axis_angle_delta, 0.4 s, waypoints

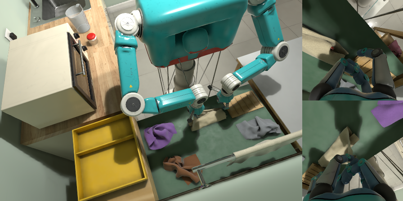R 321 -60 853, 0 1 -100, -100 -7 0, 0, tips 0 -4 121, -17 0 79, 0 9 123, 11 0 102. L 284 125 793, 1 1 -100, -100 2 -1, 37, tips 0 23 119, -18 0 77, 0 -28 123, 11 0 98. Base. Camera 670 -264 1773, -48 0 -88, 25 96 -14

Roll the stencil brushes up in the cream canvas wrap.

right position: 1.6 1.2 1.2; rotation: 0.01 -0.31 0.95 0.4; thumb: 0.0 0.8 -0.5; index: 0.0 0.0 0.1; middle: 0.0 -0.9 -0.5; ring: 0.3 0.0 -0.3
left position: 0.0 0.0 0.0; rotation: 0.01 0.24 -0.97 0.8; gripper: 3.8; thumb: 0.0 -0.1 -0.1; index: 0.0 0.0 0.3; middle: 0.0 0.0 0.0; ring: 0.4 0.0 -0.5
base: 0.1 0.0 0.0
